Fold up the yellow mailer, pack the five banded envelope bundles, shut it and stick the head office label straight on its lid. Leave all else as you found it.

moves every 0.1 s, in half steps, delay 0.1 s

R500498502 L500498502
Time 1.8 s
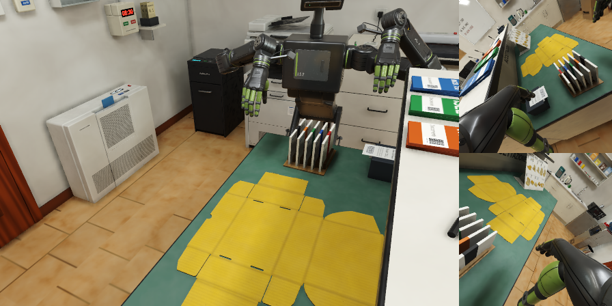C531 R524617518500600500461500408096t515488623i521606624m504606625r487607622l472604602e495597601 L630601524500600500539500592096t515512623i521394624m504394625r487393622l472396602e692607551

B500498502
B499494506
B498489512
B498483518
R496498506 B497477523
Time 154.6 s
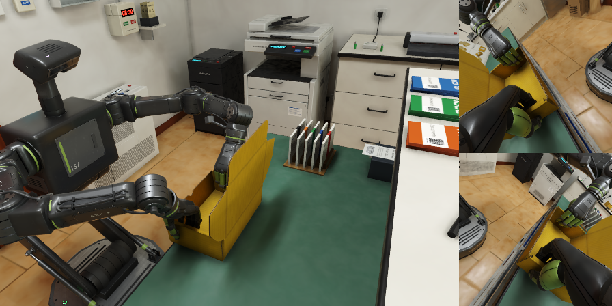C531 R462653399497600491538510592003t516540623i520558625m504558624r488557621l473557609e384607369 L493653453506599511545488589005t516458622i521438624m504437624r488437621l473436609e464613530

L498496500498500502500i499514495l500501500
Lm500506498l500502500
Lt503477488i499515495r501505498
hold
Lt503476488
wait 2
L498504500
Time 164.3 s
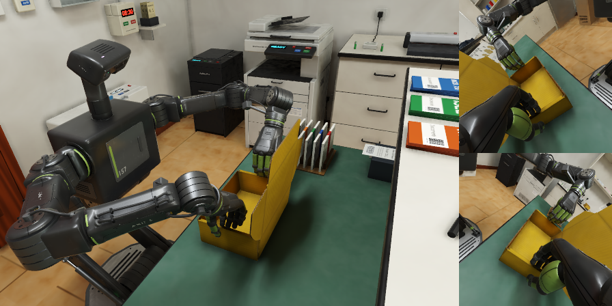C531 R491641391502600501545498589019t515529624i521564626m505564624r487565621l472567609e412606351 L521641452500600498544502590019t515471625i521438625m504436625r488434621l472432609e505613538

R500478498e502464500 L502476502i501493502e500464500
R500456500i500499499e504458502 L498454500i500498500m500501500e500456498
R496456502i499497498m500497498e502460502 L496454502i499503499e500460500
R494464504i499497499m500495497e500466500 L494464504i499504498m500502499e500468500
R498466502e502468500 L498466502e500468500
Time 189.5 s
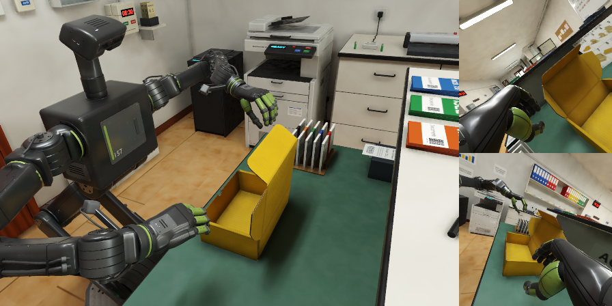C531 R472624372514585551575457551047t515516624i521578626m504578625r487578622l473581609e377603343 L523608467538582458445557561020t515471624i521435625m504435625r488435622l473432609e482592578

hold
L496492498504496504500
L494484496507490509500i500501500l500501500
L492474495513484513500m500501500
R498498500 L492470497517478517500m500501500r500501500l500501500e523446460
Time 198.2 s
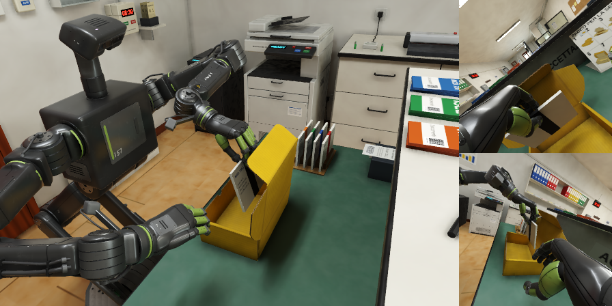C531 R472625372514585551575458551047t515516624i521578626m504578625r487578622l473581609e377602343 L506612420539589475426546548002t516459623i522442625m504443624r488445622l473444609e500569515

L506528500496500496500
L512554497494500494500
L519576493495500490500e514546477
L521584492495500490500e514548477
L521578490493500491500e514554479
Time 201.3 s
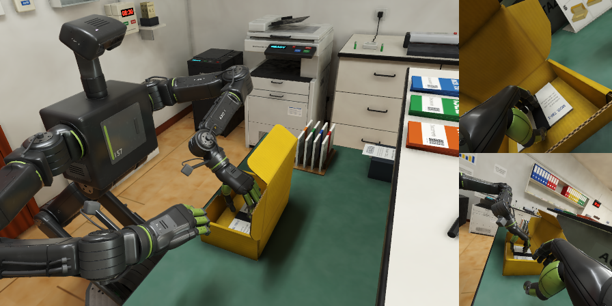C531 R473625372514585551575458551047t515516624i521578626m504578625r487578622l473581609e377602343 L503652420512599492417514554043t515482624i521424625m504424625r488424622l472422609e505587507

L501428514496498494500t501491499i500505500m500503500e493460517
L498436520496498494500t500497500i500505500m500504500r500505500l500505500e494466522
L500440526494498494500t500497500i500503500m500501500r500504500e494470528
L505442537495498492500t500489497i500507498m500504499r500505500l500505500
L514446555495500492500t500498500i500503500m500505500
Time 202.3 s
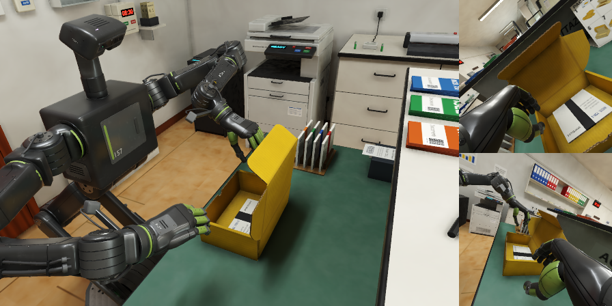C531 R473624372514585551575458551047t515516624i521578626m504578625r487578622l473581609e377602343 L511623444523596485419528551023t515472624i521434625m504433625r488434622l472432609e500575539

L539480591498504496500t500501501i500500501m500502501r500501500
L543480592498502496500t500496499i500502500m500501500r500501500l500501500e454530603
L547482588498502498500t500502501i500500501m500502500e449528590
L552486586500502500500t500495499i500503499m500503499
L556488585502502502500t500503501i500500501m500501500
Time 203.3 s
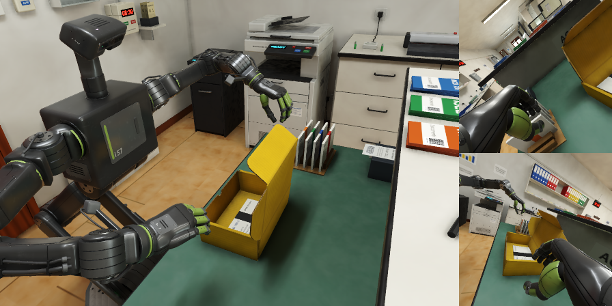C531 R473624372514585551575458551047t515516624i521578626m504578625r487578622l473581609e377602343 L539615492524595482422530555017t515469624i521437625m504437625r488437622l473435609e477593582

L579528544500494500500
L578540528500490500500
L565538515502490500500
L545526510502492498500e515490485
L522512504
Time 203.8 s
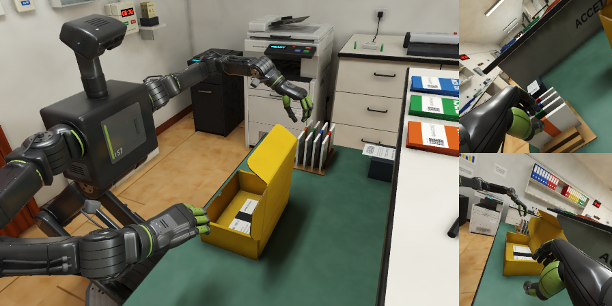C531 R473624372514585550575458551047t515516624i521578626m504578625r487578622l473581609e377602343 L559623503524596485418528550017t515469624i521437625m504437625r488437622l473435609e479594581

hold
hold
hold
hold
hold
hold
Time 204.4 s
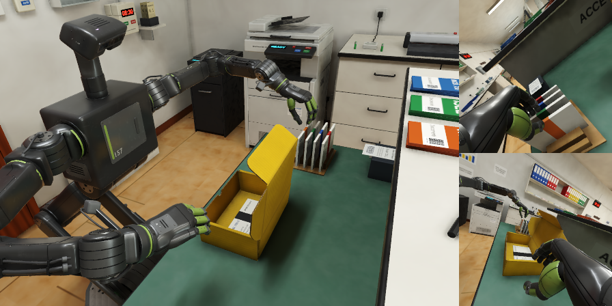C531 R473624372514585550575458551047t515516624i521578626m504578625r487578622l473581609e377602343 L562625503525596486417529548017t515469624i521437625m504437625r488437622l473435609e480593580

L496496498
hold
hold
hold
L498508502
L498520500
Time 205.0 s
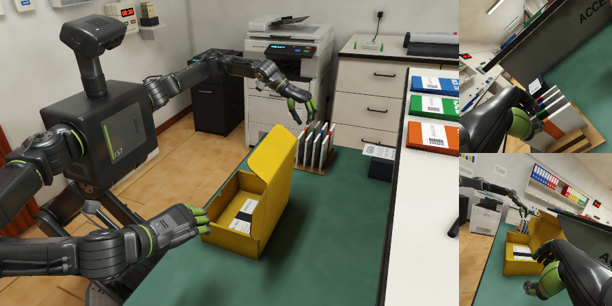C531 R473624372514585550575458551047t515516624i521578626m504578625r487578622l473581609e377602343 L562625503525596486417529548017t515469624i521437625m504437625r488437622l473435609e480593580

L498532500498502500500
L496540500t500499500i500499500r500501500l500501500
L498536502500504500500t500495499i500501500m500501500
L498526500500506500500t500497500i500504500m500504500r500503500l500503500
L500514500500508500500
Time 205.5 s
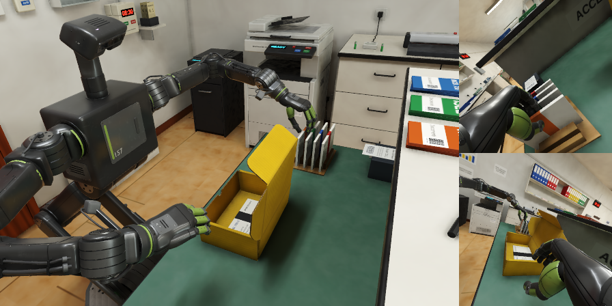C531 R473624372514585550575458551047t515516624i521578626m504578625r487578622l473581609e377602343 L562634503525596485418529550016t515468624i521437625m504437625r488437622l473435609e480595581

L500504500500508500500t500498500i500501500m500501500r500503500l500504500
L500496498500508500500t501487496i500505498m500503499r500502500l500502500
L500496498t500496499i500502500m500501500
Lt501489496i500506498m500504498r500503500l500502500
Lt502484493i499511496m500505498r500504500l500504500
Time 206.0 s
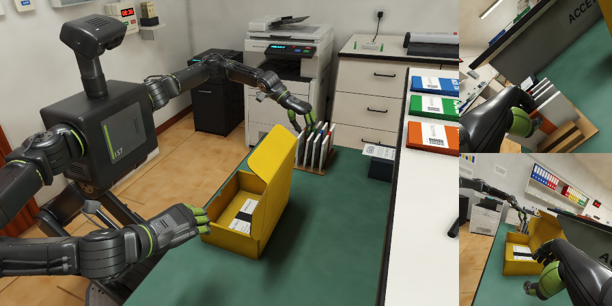C531 R473624372514585550575458551047t515516624i521578626m504578625r487578622l473581609e377602343 L562636503523596483422529555005t516461623i521440625m504441625r488441622l473439609e480596580

Lt502480491i499513495m500506497
Lt503475488i499515494m500507497
Li499516493r500505498
Lt503475487i499517493m501507497
Lt503475487m501508497r501506498l501502500
Lr501505498
hold
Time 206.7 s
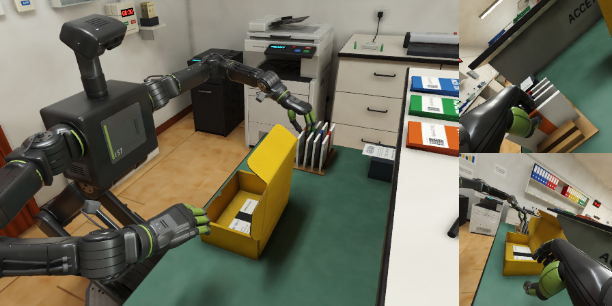C531 R473624372514585550575458551047t515516624i521578626m504578625r487578622l473581609e377602343 L562636502523596483422529555001t516459622i519442624m504443624r488444622l473443609e480596580

L498494502
L498482502
L498466500
L498448500t502475487l500502499
L498436500
L500428500
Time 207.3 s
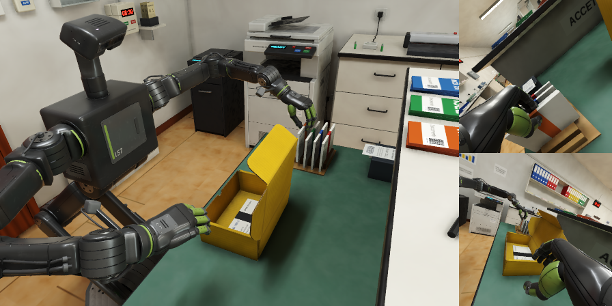C531 R473624372514585550575458551047t515516624i521578626m504578625r487578622l473581609e377602343 L562630503523596483422529555001t516459622i519442625m504443624r488445622l473443609e480595580

L494430500
L476432498e496480500
L456434493
L437438485
L424452476
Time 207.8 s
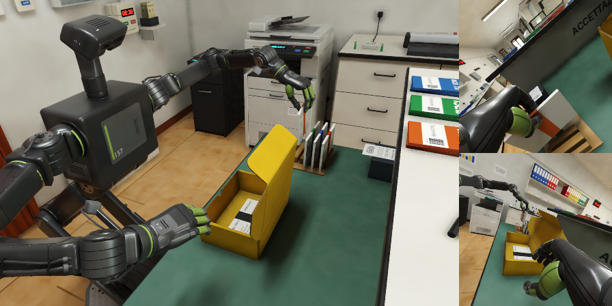C531 R473625372514585551575458551047t515516624i521578626m504578625r487578622l473581609e377603343 L558611502524596483422529555001t516459622i519441625m504444624r488446621l473445609e479591580

L423472458498500500500
L428486440498500498500
L433498429t501475488i501518492m500506497r500502499
L437504427500498500500e522470472
L438506425498498500500e525464466
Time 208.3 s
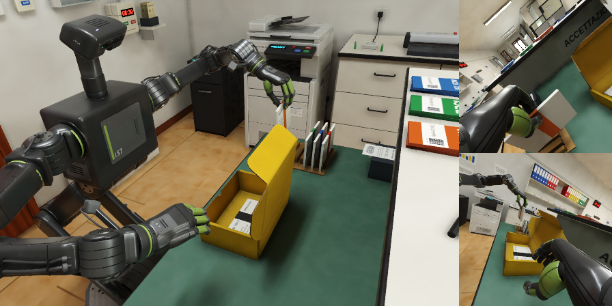C531 R473624372514585550575458551047t515516624i521578626m504578625r487578622l473581609e377602343 L538605488525595483422531555001t516459622i520442625m504444624r488446621l473445609e480588579

L438504425498500498500
L442506423498500498500i498516493
L446506424498498498500
L448506420496498496500e534458426
L454508414494500494500e533458416
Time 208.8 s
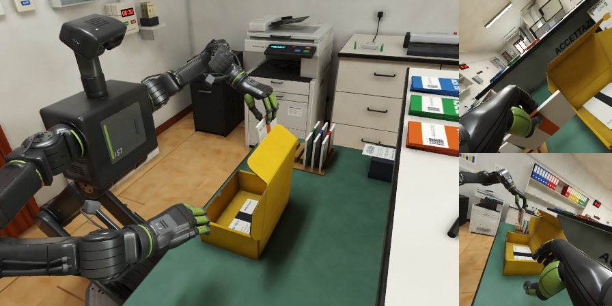C531 R473624372514585550575458551047t515516624i521578626m504578625r487578622l473581609e377602343 L522607467527595482422532553001t516459623i520442624m504444624r487446621l473445609e489578566

L460508415494500494500t501475488i500518493e531464410
L465508413494500494500e529474404
L467508413494500494500e522478395
L467508413495498492500e516480393
L467508413495498492500e510486390
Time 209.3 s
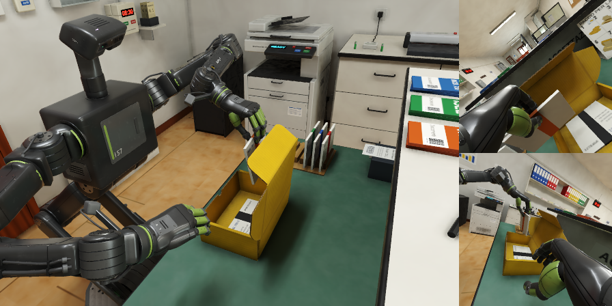C531 R473625372514585551575458551047t515516624i521578626m504578625r487578622l473581609e377602343 L512610442533592478424539551001t516459623i518442625m503444624r487446621l473445609e497569540

L468508415495500492500e504492396
L475506432494500494500e498496416
L483504455496500496500
L492502479t500475488i502518492
hold
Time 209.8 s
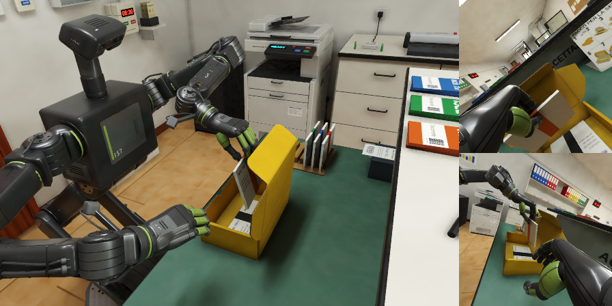C531 R472625371514585551575458551047t515516624i521578626m504578625r487578622l473581609e377602343 L506612421539589475426546549001t516459623i518442625m503444624r487446621l473445609e499566516

L498498504498500500500
Lt500474487i497515493m501505498
hold
hold
hold
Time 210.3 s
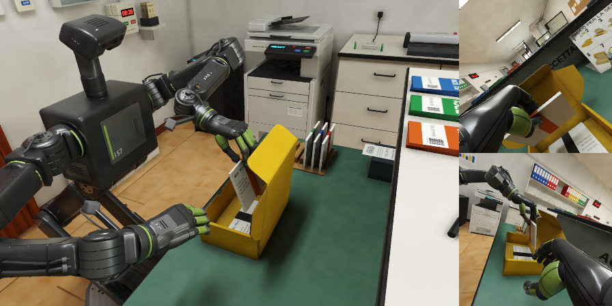C531 R472624372514585551575458551047t515516624i521578626m504578625r487578622l473581609e377602343 L505613420539588474426547548002t515460623i520443624m504444624r487445621l473445609e499567515

L502496506i500517493
hold
hold
hold
L504518500498500496500
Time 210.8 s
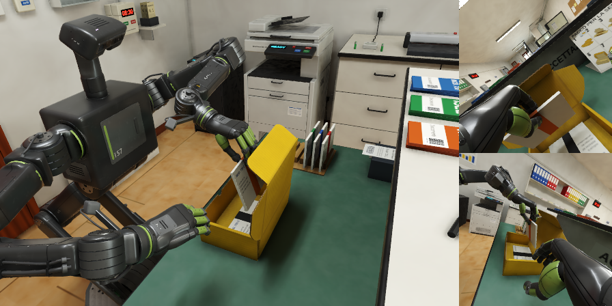C531 R472624372514585551575458551047t515516624i521578626m504578625r487578622l473581609e377602343 L506612420539588474426547548002t515460623i519442625m504444624r487446621l473445609e499567515

L510542497496500494500
L519566493495500492500e514538479
L523578492493500489500e516548475
L523578492493500489500e516554475
L519566493495500492500t501481491i501514494m500504498r500502499e512548479
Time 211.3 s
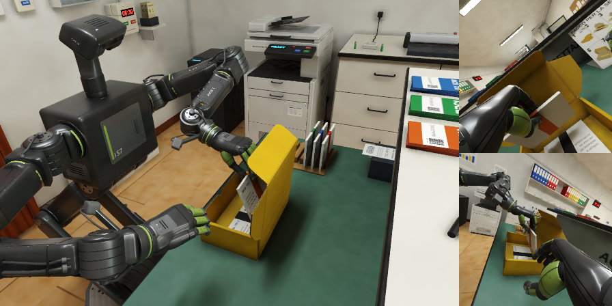C531 R473624372514585551575458551047t515516624i521578626m504578625r487578622l473581609e377602343 L510626418544585471429553546001t515460623i519442625m504444624r487446621l473445609e502575511

L502542500496500496500t500493498i501505499m500502500r500501500e507532487
L487520507t500501500i500499500m500499500r500499500l500499500e503514492
L481512511t500502500i499498500m500498500r500498500l500498500
L483514509502500502500t500499499i499500499m500500499r500499500l500499500
L487516507505500508500t500501500i499499500m500498500r500498500l500498500
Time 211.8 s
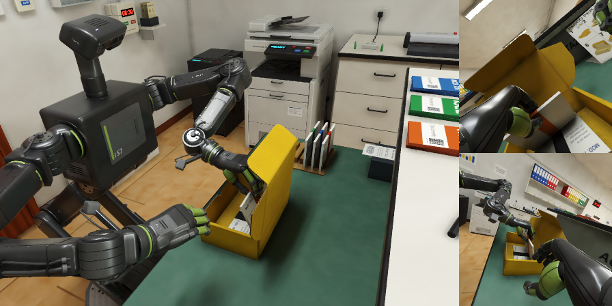C531 R472624372514585551575458551047t515516624i521578626m504578625r487578622l473581609e377602343 L510637418548582469431557545006t515462623i519441625m504442625r487444621l473444609e504583508

L489518507509500513500t500507500i500493500m500494500r500491500l499491500
L492520505509500515500t500510501i501491501m500493501l499490501
L494522504509500515500t500509501m500494501r500492500l500491500
L496522504509500513500t500507501i502497501m500495501r500494500l500493500
L496522504509500513500t500506500i501497500m500493500r500493500l501493500e498502494
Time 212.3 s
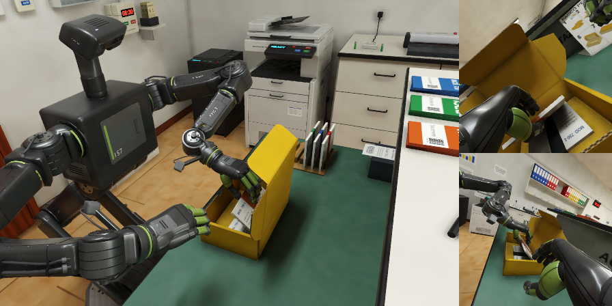C531 R472624372514585551575458551047t515516624i521578626m504578625r487578622l473581609e377602343 L507643419538589475425545549022t515471624i519433625m504436625r487435621l472434609e504584508

L496524502509500515500i501497500e498500494
L498524502509500515500t500504500i501497500m500496500r500496500l500496500
L498524502509500513500t500504500i501496500m500496500r500496500l500496500
L498520502509500513500t501506500i500495500m500495500r500495500l500495500
L494518504511500515500t501505500l500496500
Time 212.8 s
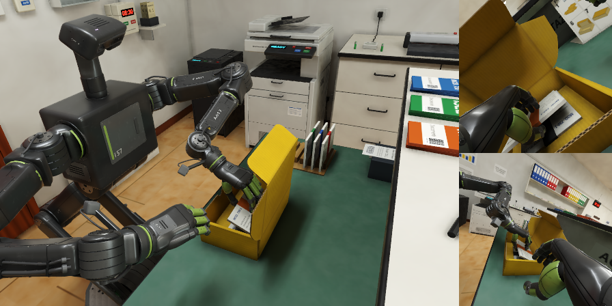C531 R472624372514585551575458551047t515516624i521578626m504578625r487578622l473581609e377602343 L506651419526595483420531552035t514479624i521428626m504428625r487427621l473426609e504586507

L489514507511500517500
L487508507509500517500t500501500i500499500
L489502507507500513500t500499500
hold
hold
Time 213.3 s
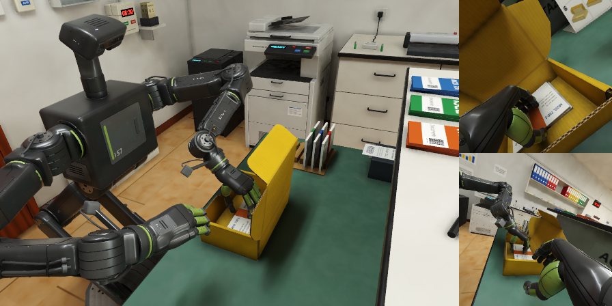C531 R472624372514585551575458551047t515516624i521578626m504578625r487578622l473581609e377602343 L503655421512599492417514554044t515484624i521424626m504424625r487423621l473422609e504586507

hold
L504480500
L506460500t500499500i500501500r501502500l500502500e494472504
L506440504498498498500t500494500i500504500m500502500
L505430508498498496500t500495500i500505500m500505500r500504500l500504500
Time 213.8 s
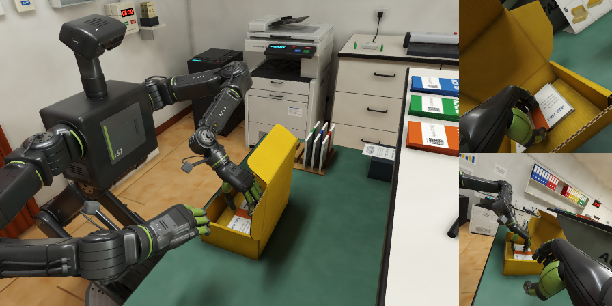C531 R473625372514585551575458551047t515516624i521578626m504578625r487578622l473581609e377602343 L504651420512599492417514554043t515483624i521424626m504424625r487424621l473422609e504583507

L501434514496498494500t500493499i500504499m500502499
L498442520494498494500t501484497i500509498m500505499r500505500l500505500
L502444528494498494500t500499500i500502500m500501500e494470532
L505446539495498492500t500493499i500505500m500503500r500505500l500505500e493468542
L516450557495498492500t499504502i500500501m500503501e493474564
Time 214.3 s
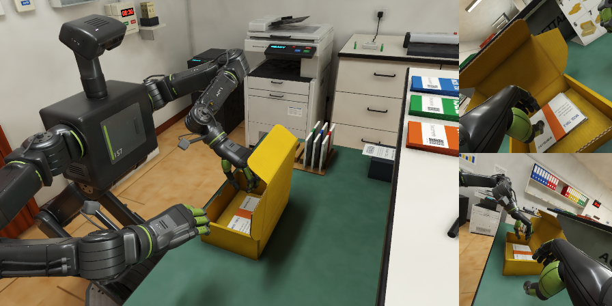C531 R472624372514585551575458551047t515516624i521578626m504578625r487578622l473581609e377602343 L505634425517598489417521552023t516469623i521433624m504429625r488430621l473428609e502574514

L524456576496500494500t499500501i500502500m500504500r500503500l500503500
L531466589496502494500m500504500
L535474593496504494500t500496499i500503500m500501500r500502500l500502500
L537478595496504496500t500499500i500501500m500503500
L539478593498502496500t501493499i500502500m500501500r500502500e469522616
